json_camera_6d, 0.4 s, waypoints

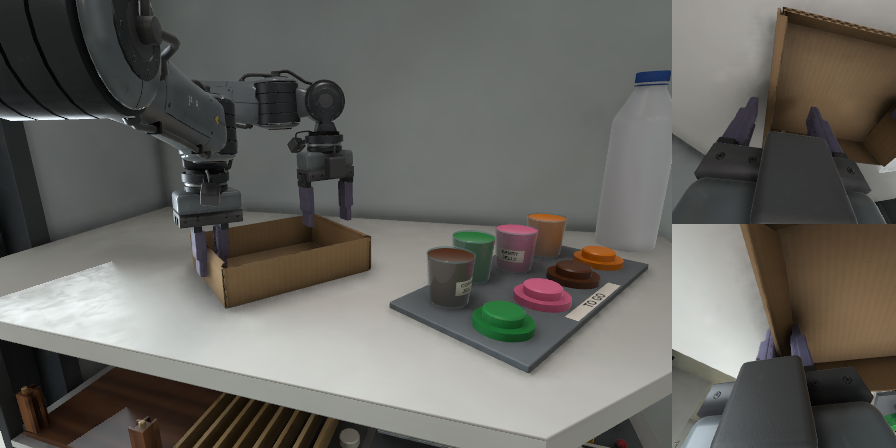R -201 67 636, -1 97 25, 85 -12 51, 21. L -16 -15 747, 4 97 25, -85 16 -49, 70. Base. Camera 265, -3 -96 -27
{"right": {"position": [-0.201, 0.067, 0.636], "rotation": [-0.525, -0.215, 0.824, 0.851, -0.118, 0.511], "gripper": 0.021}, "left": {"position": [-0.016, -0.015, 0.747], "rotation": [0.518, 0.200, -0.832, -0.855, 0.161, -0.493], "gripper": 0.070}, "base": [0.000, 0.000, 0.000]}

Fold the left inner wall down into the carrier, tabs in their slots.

{"right": {"position": [-0.204, 0.071, 0.634], "rotation": [-0.532, -0.216, 0.819, 0.843, -0.043, 0.537], "gripper": 0.000}, "left": {"position": [-0.094, -0.030, 0.743], "rotation": [0.519, 0.216, -0.827, -0.854, 0.163, -0.494], "gripper": 0.094}, "base": [0.000, 0.000, 0.001]}
